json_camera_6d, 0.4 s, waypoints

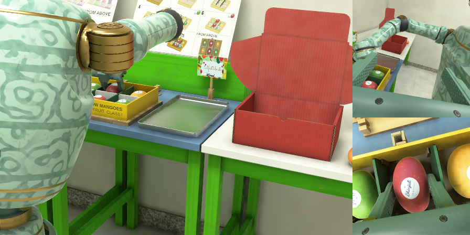R -216 -93 1744, 14 71 69, 92 17 -36, 53. L -500 -313 1464, 96 19 -22, -27 32 -91, 110. Base. Camera 1334, 4 -94 -34
{"right": {"position": [-0.216, -0.093, 1.744], "rotation": [0.374, -0.683, 0.628, 0.917, 0.172, -0.359], "gripper": 0.053}, "left": {"position": [-0.500, -0.313, 1.464], "rotation": [0.104, -0.930, -0.353, -0.267, 0.316, -0.911], "gripper": 0.110}, "base": [0.000, 0.000, 0.000]}

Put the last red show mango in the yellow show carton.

{"right": {"position": [-0.217, -0.082, 1.748], "rotation": [0.374, -0.683, 0.627, 0.917, 0.173, -0.359], "gripper": 0.048}, "left": {"position": [-0.501, -0.313, 1.464], "rotation": [0.103, -0.930, -0.354, -0.267, 0.317, -0.910], "gripper": 0.110}, "base": [0.000, 0.000, 0.000]}
